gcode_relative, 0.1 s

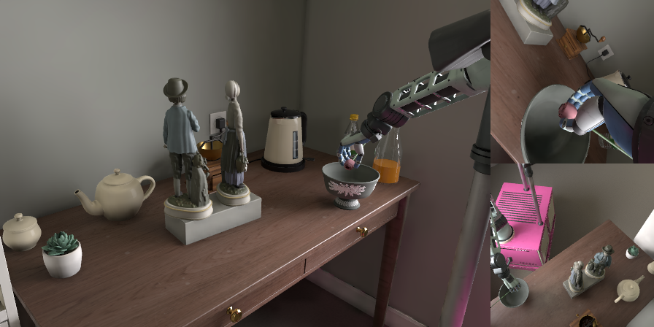R 761 243 157, 13 -8 -99, 54 84 0, 26, tips 13 21 104, 17 59 105, 3 60 105, -10 54 102, -23 56 92. Camera -424 552 602, 93 1 -36, 2 -100 2

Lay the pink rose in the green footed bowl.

G91 G1 X0.0 Y-0.8 Z-10.8 A0.0 B0.0 C0.0 S11.6
